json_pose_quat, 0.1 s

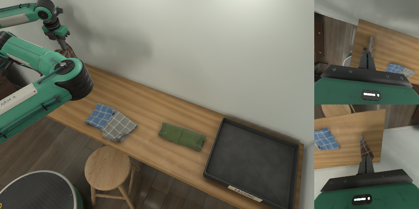R 529 15 230, 30 5 -95, -19 98 -1, 2. L 715 79 221, 8 1 -100, 24 -97 1, 2. Base. Camera 234 -809 927, 50 33 -80, 55 -83 0
{"right": {"position": [0.529, 0.015, 0.230], "rotation": [0.155, -0.097, 0.983, 0.011], "gripper": 0.002}, "left": {"position": [0.715, 0.079, 0.221], "rotation": [0.000, 0.992, 0.119, 0.038], "gripper": 0.002}, "base": [0.000, 0.000, 0.000]}

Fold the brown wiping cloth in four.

{"right": {"position": [0.527, 0.016, 0.268], "rotation": [0.146, -0.110, 0.983, 0.012], "gripper": 0.005}, "left": {"position": [0.714, 0.080, 0.259], "rotation": [-0.001, 0.992, 0.119, 0.045], "gripper": 0.000}}
